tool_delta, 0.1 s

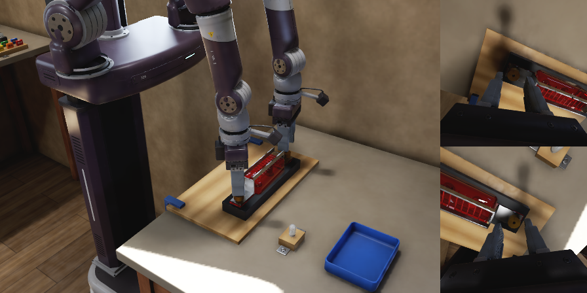R 24 631 852, 3 100 -1, 1 -1 -100, 40. L 158 627 1030, 2 100 -2, -41 -1 -91, 40. Base. Camera 723, -1 53 85, 100 3 0

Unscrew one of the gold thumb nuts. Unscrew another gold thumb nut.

R502500503501496500500 L501502502502496502500 B500500500
